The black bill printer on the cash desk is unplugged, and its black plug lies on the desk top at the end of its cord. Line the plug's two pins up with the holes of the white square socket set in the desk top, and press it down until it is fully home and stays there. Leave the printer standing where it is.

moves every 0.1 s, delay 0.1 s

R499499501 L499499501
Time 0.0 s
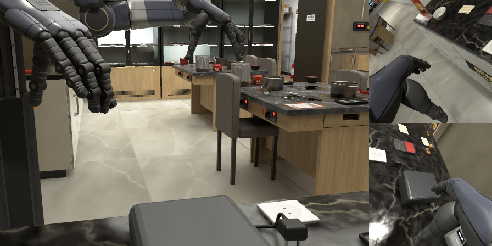C514 R464522370506600502592496460096t515488623i521606624m504606625r487607622l472604602e388531381 L518513475500600497400500505096t515512623i521394624m504394625r487393622l472396602e509483552

Rm500498500
Ri498500500m500481499r500489501l500498501
Ri496500500m500456485r500458494l502476507 L499500501
Ri495500500m502446462r502437467l506446496
Rm502460457r503451448l507440468
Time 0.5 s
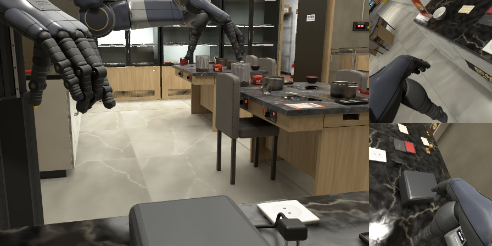C514 R464522370506600503592496460085t515488623i518605624m504571617r487575620l473588608e388531381 L518513475500600497400500505096t515512623i521394624m504394625r487393622l472396602e509483552

Ri498500500m502484470l505463455
Rl501490466
Rm500499494l500500486
Rt500501500i500499500m500500496r500500495l500501494
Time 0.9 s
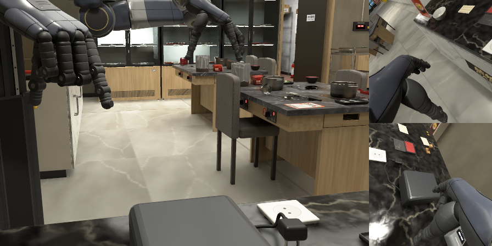C514 R464522370506600503592496460072t515488623i515605624m506544578r490540571l478538564e388531381 L518514476500600497400500505096t515512623i521394624m504394625r487393622l472396602e509483552

R507500503497500501500t500509501i500491501m500500497
R518501507493499502500t500514501i500488501
R529502511490498504500t500508501i500492501
R539502514487497506500t500506500i500494500
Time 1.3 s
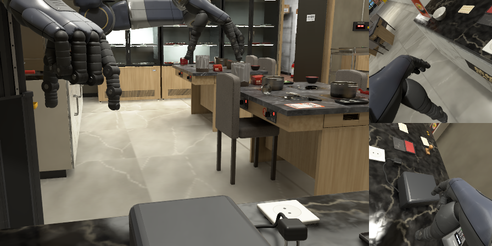C514 R469522372503600496592495461055t515499624i515595625m506544575r490540566l479539560e390530381 L517513475500600497400500505096t515512623i521394624m504394625r487393622l472396602e509483552

R544503515485497506500t500507501i500492501m500500499l500500499
R545503515484498506500t501522500i501478500m500500497r500501498l500501498
R544503515484498505500t500501500i499500500m500499500r500501500l501500500
R544504516484497505500i499507499m500500501e537479507
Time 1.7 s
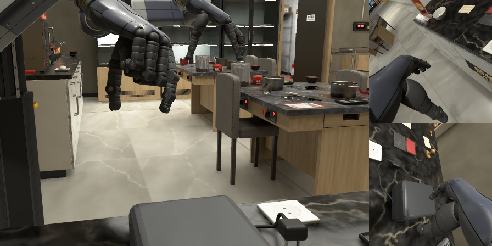C514 R488524377493596473594497466033t516513625i516579626m506544573r490540565l478539559e405522380 L518514476500600497400500505096t515512623i521394624m504394625r487393622l472396602e509483552

R544506515484497506500r500500501l500500501
R545506514484497506500
R545507514484497506500
R545508514484497505500
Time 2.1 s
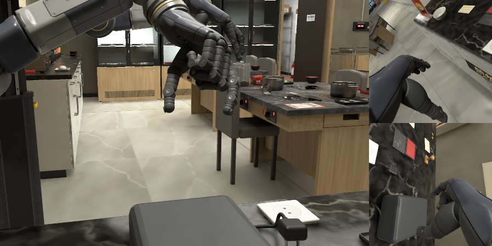C514 R509526382486586451596499471048t515504625i515590625m506544574r490540566l479539560e422513385 L518514476500600497400500505096t515512623i521394624m504394625r487393622l472396602e509483552

R545511513485497505500
R546513512485497506500
R544515511485497506500
R540517509486497505500
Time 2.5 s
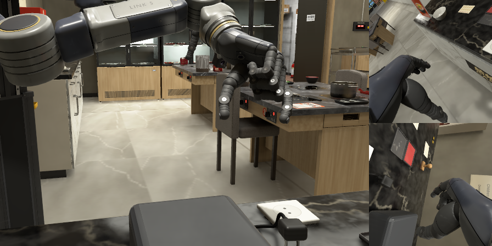C514 R527530386481573434597501474048t515503625i515590625m506544574r490540566l478539560e439507399 L518514476500600497400500505096t515512623i521394624m504394625r487393622l472396602e509483552

R534520505487497504500
R524525500488497504500
R514524497491498503500
R504515497496499501500
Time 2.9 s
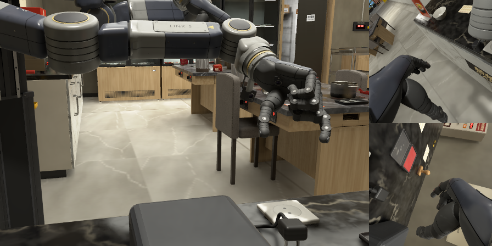C514 R543539388479554419597504477048t515503625i515590625m506544574r490540566l478539560e451505419 L518514476500600497400500505096t515512623i521394624m504394625r487393622l472396602e509483552

hold
hold
hold
R498500500500500500500
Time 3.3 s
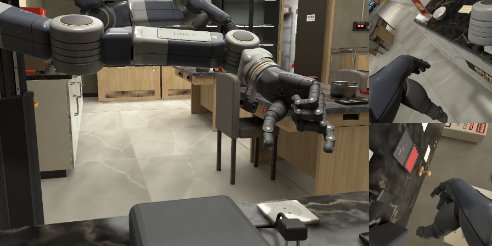C514 R544541388479553418597504478048t515503625i515590625m506544574r490540566l478539560e452506422 L518514476500600497400500505096t515512623i521394624m504394625r487393622l472396602e509483552

hold
R498502500 L499503500
R498508500e501507502 L498509500e500510499
R498517500e501516502 L498516499e500519499
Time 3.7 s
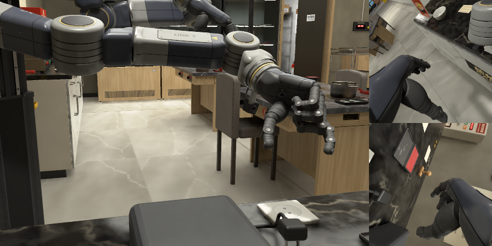C514 R544543388479552418597504478048t515503625i515590625m506544574r490540566l478539560e452506423 L518515476500600497400500505096t515512623i521394624m504394625r487393622l472396602e509483552

R498523499e501522502 L499522499e500524499
R498526499e500524503 L499526499e500525500
R497526500e500524503 L498526500e500525500
R497521500e500521503 L498521500e500522500
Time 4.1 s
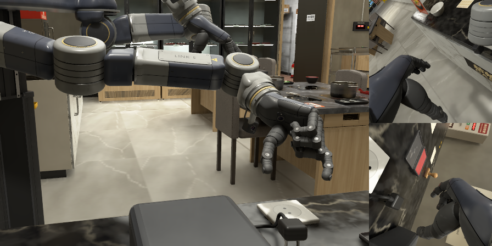C514 R544554388479553418597504478048t515503625i515590625m506544574r490540566l478539560e452515423 L518526476500600497400500505096t515512623i521394624m504394625r487393622l472396602e509493552

R498517500e501518502 L498517500e500518500
R498518500e501519502 L498518500e500519499
R498519500e501521502 L498520500e500522499
R498516499e500520501 L499517499e500521498
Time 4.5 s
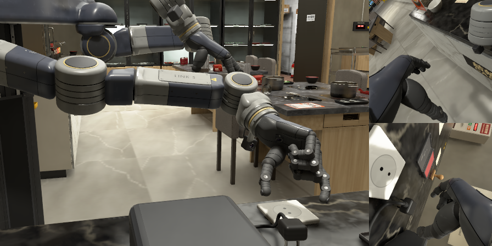C514 R544563388479552418597504478048t515503625i515590625m506544574r490540566l478539560e452524423 L518535476500600497400500505096t515512623i521394624m504394625r487393622l472396602e509502553

R498510499e500514500 L499510499e500514498
Re500507502
hold
R497499501
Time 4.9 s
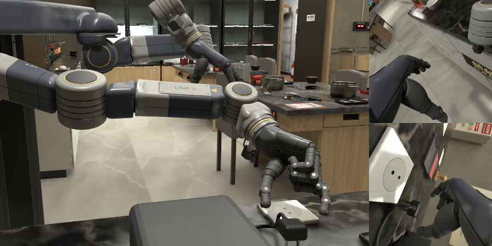C514 R544566387479553418597504477048t515503625i515590625m506544574r490540566l478539560e452530423 L518538476500600497400500505096t515512623i521394624m504394625r487393622l472396602e509508552

hold
hold
R497508495t499504500i500494500
R495515490
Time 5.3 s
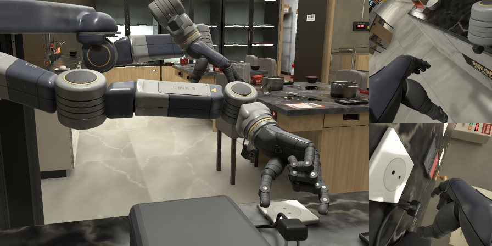C514 R544567388479553418597504478048t515503625i515590625m506544574r490540566l478539560e452530423 L518539476500600497400500505096t515512623i521394624m504394625r487393622l472396602e509508552

R495516489t500504500i500494500
R496513492t500504500i500494500
R497506496i500494500
R497501499t500503500i500495500
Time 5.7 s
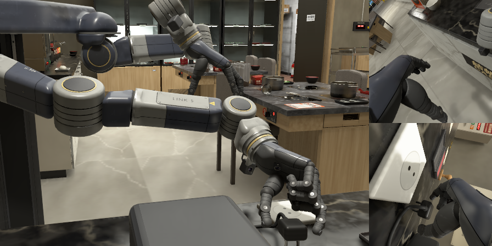C514 R543573384479552418597504477039t515509625i515581625m506544574r490540566l478539560e451533422 L518539476500600497400500505096t515512623i521394624m504394625r487393622l472396602e509508552

Rt500503500i500495500
Rt500504500i500495500
Rt500504500i500495500
Rt500504500i500495500
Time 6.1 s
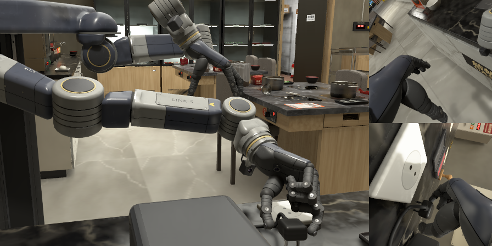C514 R543573384479552418597504478032t515513625i515575625m506544574r490540566l478539560e451534421 L518539476500600497400500505096t515512623i521394624m504394625r487393622l472396602e509508552

Rt500504500i500496500
Rt500505500i500496500
Rt500505500i500496500
Rt500505500i500496500
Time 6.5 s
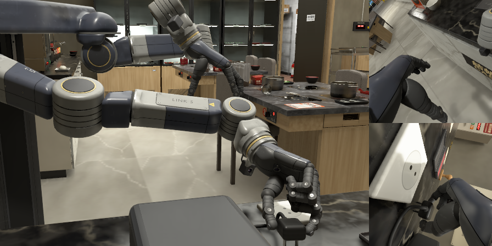C514 R543574384479553418597504478024t515518625i515571625m506544574r490540566l478539560e451534421 L518539476500600497400500505096t515512623i521394624m504394625r487393622l472396602e509508552

Rt501500500i500495500
Rt502522495i503479494m500500499r500500498l500500499
Rt505544482i507460480m500500497r500500497l501500497
Rt508558467i511449464m500500497
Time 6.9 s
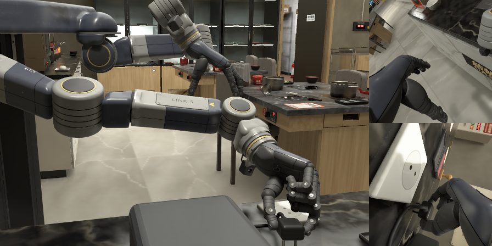C514 R543573384479553418597504478020t515520624i516567625m506544574r490540565l478539559e451534421 L518539476500600497400500505096t515512623i521394624m504394625r487393622l472396602e509508552

Rm500500497r500500497l501501497
Rt508555468i512447463m500500497r500500497
Rt507546474i513439460m500500497r500500497l500500498
R497498500t506540476m500500497r500500497l500500498
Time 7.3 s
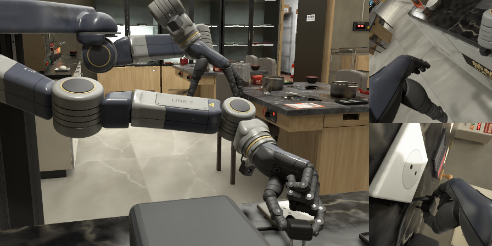C514 R543574383479552418597504478011t515536621i514580624m506544569r490540561l479540555e451534421 L518539476500600497400500505096t515512623i521394624m504394625r487393622l472396602e509508552

hold
Rm500500497r500501497l500501498
hold
Rm500500497l500501498
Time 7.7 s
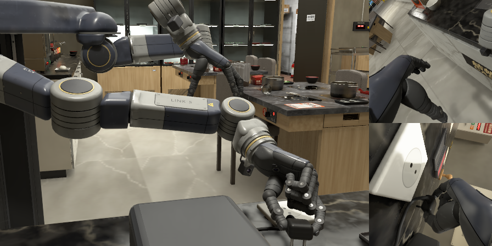C514 R542573383479552418597504478011t515536621i514581624m506544566r491541558l479541553e451534420 L518539476500600497400500505096t515512623i521394624m504394625r487393622l472396602e509508552

R498495501501497500500r499501499
R496489501501493499500
R494487501501489499500m500501499r499501499e484500466
R493488503501484500500e480501463
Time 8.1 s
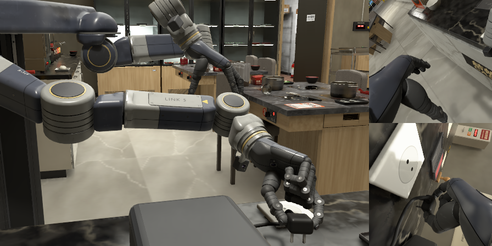C514 R542571384486553417599504485011t515536621i514581624m506544564r490542557l478541552e448535415 L518539476500600497400500505096t515512623i521394624m504394625r487393622l472396602e509508552

R492490505501482500500e478506466
R492493507502483500500
R493496508502483500500
R493498508502482500500
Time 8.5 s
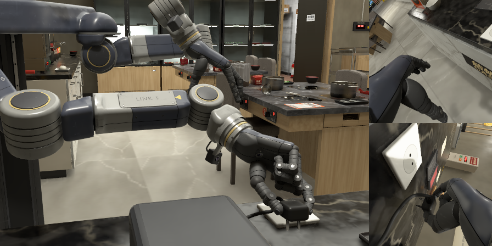C514 R540567386508555417599504512011t515536621i514581624m506545563r490542556l478542551e438537400 L518539476500600497400500505096t515512623i521394624m504394625r487393622l472396602e509508552

R493499508502482500500t505538477r500501499
R494499508501482500500
R494499508501482500500
R495499508502482501500e483496485
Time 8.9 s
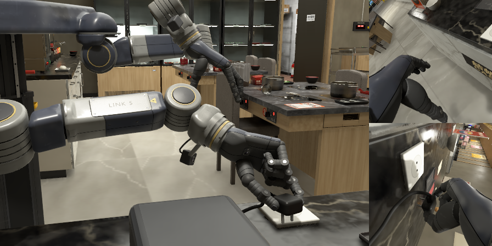C514 R539567391531557423592504539011t516537621i513582623m506545563r490543556l478542551e429540391 L518539476500600497400500505096t515512623i521394624m504394625r487393622l472396602e509508552

R496499508502482501500t504536478e486493487
R497498507501482500500e487493488
R498499507501482501500
R499499508502482501500
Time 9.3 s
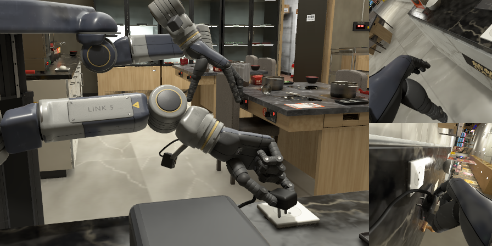C514 R539567394550558436577504563011t516538621i513582623m506545563r490543556l478542551e421538385 L518539476500600497400500505096t515512623i521394624m504394625r487393622l472396602e509508552

R499499508502482501500
R500500507501482501500t503535478i514431460
R501499506501482501500
R502499506501482501500
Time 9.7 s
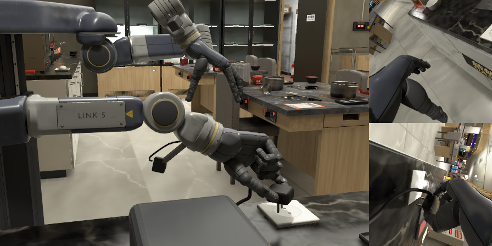C514 R540567398564560453557503582011t516538621i513582623m506545563r490543556l478542551e418533381 L518539476500600497400500505096t515512623i521394624m504394625r487393622l472396602e509508552

R503499507501482501500
R504500509500482501500t503535479i513431460e512510510
R505500508500481501500e516505512
R505500507500481501500e519504515
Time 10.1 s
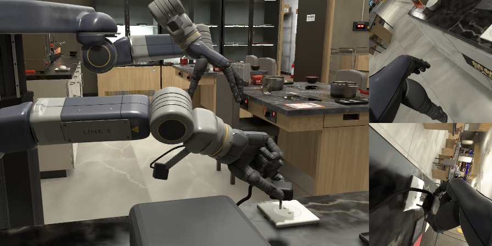C514 R542567402573562472534503594010t515538620i514583623m506545563r490543556l478542551e421536383 L518539476500600497400500505096t515512623i521394624m504394625r487393622l472396602e509508552

R505500507500481501500
R505500506500481501500
R505500505500483501500
R504501504500487501500
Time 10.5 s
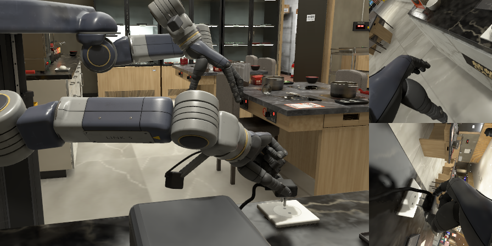C514 R545568405577564494506503600010t515538620i514583623m506545563r490543556l478542551e430536390 L518539476500600497400500505096t515512623i521394624m504394625r487393622l472396602e509508552

R502501503500492501500
R500500502500496500500t503534480
hold
hold
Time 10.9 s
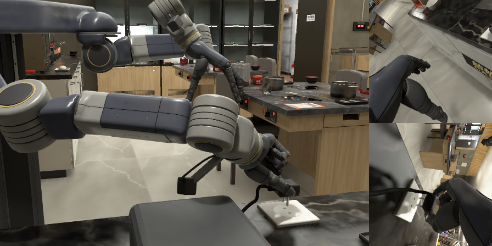C514 R547569407577564503495502600011t513538620i514583623m506545563r490543556l478542551e437533397 L518539476500600497400500505096t515512623i521394624m504394625r487393622l472396602e509508552

hold
R499503498502500499500
R499506497503500497500
R499507498503500497500
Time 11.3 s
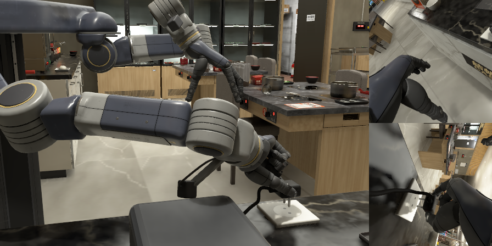C514 R547570406577563504495500600010t512538620i515582623m506545563r490543556l478542551e438533397 L518539476500600497400500505096t515512623i521394624m504394625r487393622l472396602e509508552

R498506498
R498505500
R498505500
R497505500
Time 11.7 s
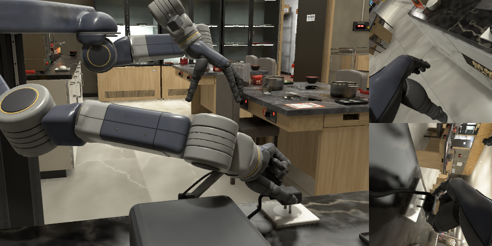C514 R547572406579561505495498600010t512538620i515583623m506545563r490543556l478542551e438535398 L518539476500600497400500505096t515512623i521394624m504394625r487393622l472396602e509508552

R497506500
Rt507534481
hold
hold
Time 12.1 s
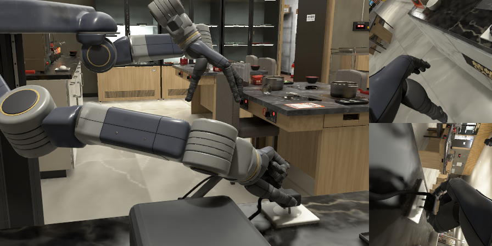C514 R547574406579561505495498600010t510538620i515583623m506545563r490543556l478542551e438536399 L518539476500600497400500505096t515512623i521394624m504394625r487393622l472396602e509508552

R499506499
R499509499500501501500t509534481i513431461 L499499500
R498511499499502502500
R498511498
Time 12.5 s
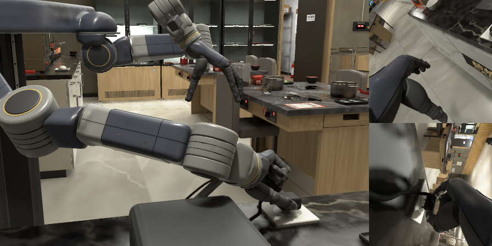C514 R547576406579562505496498600010t511538620i514583623m506545563r490543556l478542551e439536400 L518539476500600497400500505096t515512623i521394624m504394625r487393622l472396602e509508552

R498513498499502502500
R498515498
R498518497
R498521497t513537474i514432466
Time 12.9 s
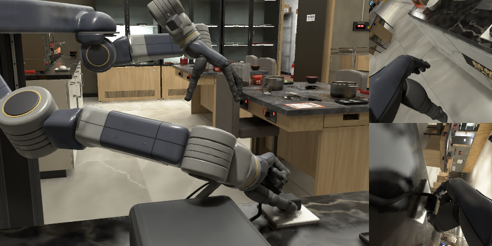C514 R547577406578562503498498600010t508540620i513584622m506545563r490543556l478542551e439537400 L517538476500600497400500505096t515512623i521394624m504394625r487393622l472396602e509508552

R499522498
R498523499
R498523499t513535477
hold
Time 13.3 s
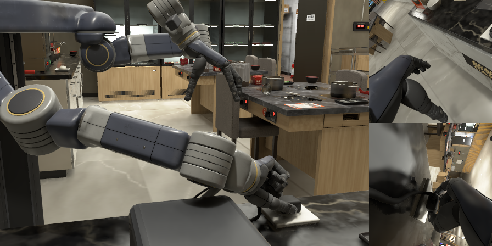C514 R547578405579561503497498600009t508542619i513586622m506545563r490543556l478542551e440536402 L517538476500600497400500505096t515512623i521394624m504394625r487393622l472396602e509508552

hold
hold
R498517499
R498511500
R499504500
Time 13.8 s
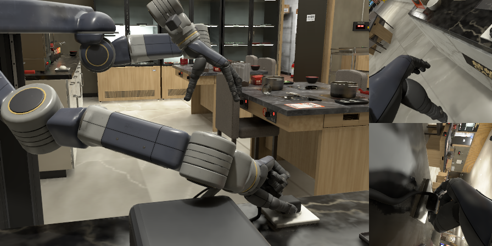C514 R547578405579561504498497600009t507541619i513586622m506545563r490543556l478542551e440536402 L517538476500600497400500505096t515512623i521394624m504394625r487393622l472396602e509508552

R498498501
R498496501
R498494501
hold
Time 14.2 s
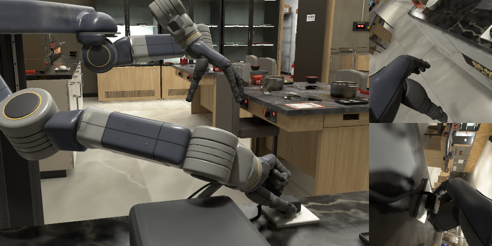C514 R547577405577563503498498600009t510541619i514586622m506545563r490543556l478542551e438537400 L518539476500600497400500505096t515512623i521394624m504394625r487393622l472396602e509508552

hold
R497496501
hold
R497497501
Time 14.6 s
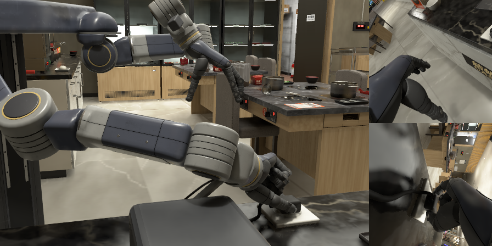C514 R547577405577564502498499600009t511541619i515586622m506545563r490543556l478542551e438537399 L518538476500600497400500505096t515512623i521394624m504394625r487393622l472396602e509507552

R497501500501501500500
R497507499501502500500
R498511498501502500500
R498515496501502501500
R499517496
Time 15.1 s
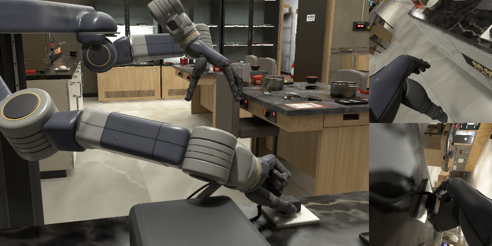C514 R547578405578563503499497600009t509542619i513586622m506545563r490543556l478542551e439537400 L517538476500600497400500505096t515512623i521394624m504394625r487393622l472396602e509507552

R499519496
R499520496
R499521496
R499516497
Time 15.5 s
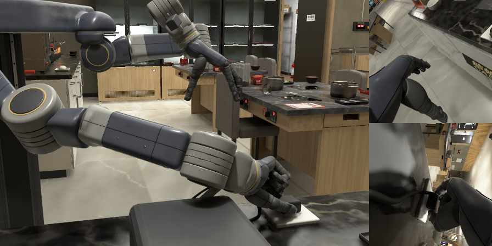C514 R547578405578562503499496600008t508543618i513588622m506545563r490543556l478542551e441536403 L517538476500600497400500505096t515512623i521394624m504394625r487393622l472396602e509507552

R498511499499501503500
R498505500498501502500
R498500501497500501500
R498499502
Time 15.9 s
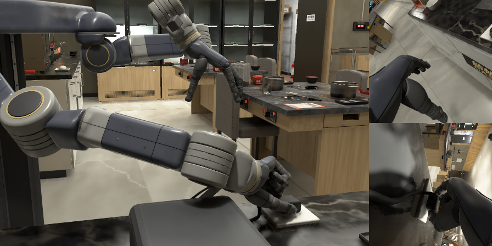C514 R547578405577563503499496600008t508543618i513588622m506545563r490543556l478542551e439537401 L518539475500600497400500505096t515512623i521394624m504394625r487393622l472396602e509508552

R498498502498500500500
hold
R498500502499500500500
hold
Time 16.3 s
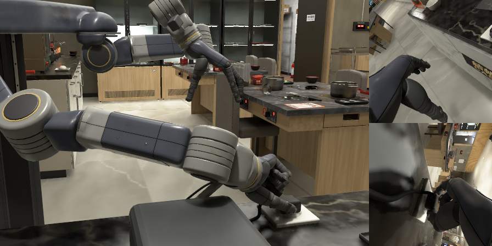C514 R547577405577563502498498600008t510542619i514587622m506545563r490543556l478542551e438537400 L518539476500600497400500505096t515512623i521394624m504394625r487393622l472396602e509508552

R497500502
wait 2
R497500503t507527484i509441481
R497499505t503510496i503473498
R497499506t500500499i500501500
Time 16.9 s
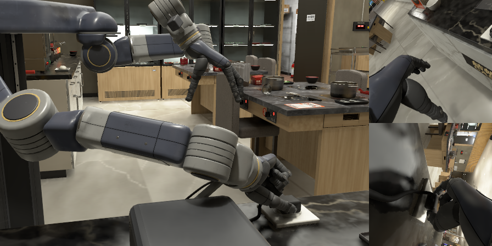C514 R547577405577563502498499600009t510542619i514586622m506545563r490543556l478542551e438537400 L518538476500600497400500505096t515512623i521394624m504394625r487393622l472396602e509507552

R497499504t500502499i499506499
R497498503500501501500t500502498i499508498
R497495505500502501500t501501499i500507500
R496489505501504503500t503479502i501510501m500499505r500498504l500499502
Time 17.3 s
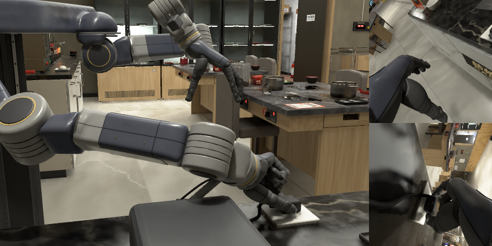C514 R547577406577564501499499600017t509535621i514588622m506545563r490543556l478542551e437538398 L518539475500600497400500505096t515512623i521394624m504394625r487393622l472396602e509507552

R496484504502507506500t505471503i501505503m500498507r500499504l500498505
R496481499502510509500t505472502i501499502m500498507r500498507l500499504
R497483495502512510500t503489501i501493502m500500506
R498488489502513510500i501492501r500500503l501500502
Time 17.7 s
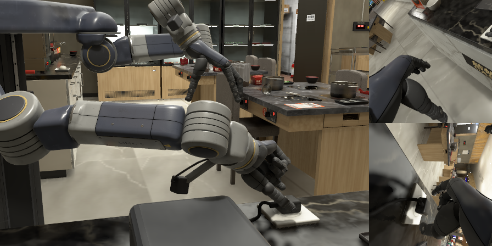C514 R545571407571571495509497600046t514508624i514596624m506543570r490541561l478540555e434537395 L518538476500600497400500505096t515512623i521394624m504394625r487393622l472396602e509507552

R498494485502512510500t500503500i500493500m500501503r500500502
R498498485502510509500t500502500i500496500r500500502l500500502
R498501489502508507500r500500502l500500502
R498505494501504504500
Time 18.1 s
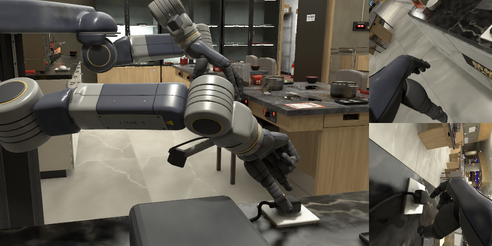C514 R545569401557581486528497596043t515507624i515587625m506544574r490540565l478540557e436531395 L518539476500600497400500505096t515512623i521394624m504394625r487393622l472396602e509507552

R498508498
R498509500500501500500l501499501e501502501
R498509500e501501500
R499512499
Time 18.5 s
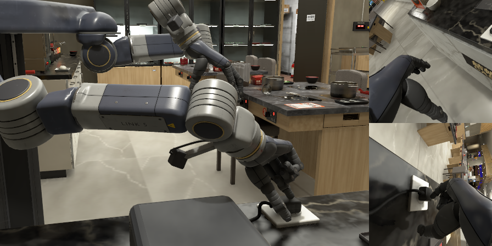C514 R544571399554583485532496595042t515507624i514586625m506544574r490540566l478540559e436531395 L518538476500600497400500505096t515512623i521394624m504394625r487393622l472396602e509508552

R500516500
R500519500i503499501
R500521499
R500522500i505499501
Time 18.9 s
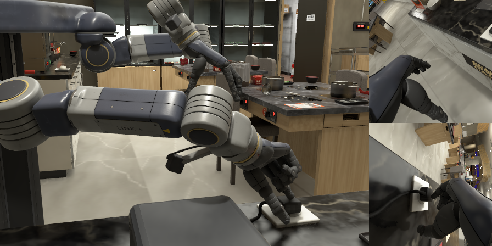C514 R544572399556582487532494595043t515507624i512587624m506544574r490540566l479539560e436532395 L517538476500600497400500505096t515512623i521394624m504394625r487393622l472396602e509508552

hold
Ri506498502 L502501499
hold
R501518501i507497502
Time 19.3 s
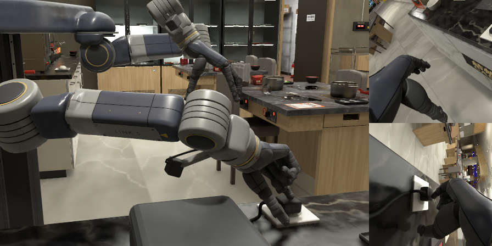C514 R544572399557581488532492594043t515507624i512587624m506544574r490540566l479539560e436533395 L517538476500600497400500505096t515512623i521394624m504394625r487393622l472396602e509508552

R501508501
R501494501i508497502
R498481502
R492470504i504497501 L498498502
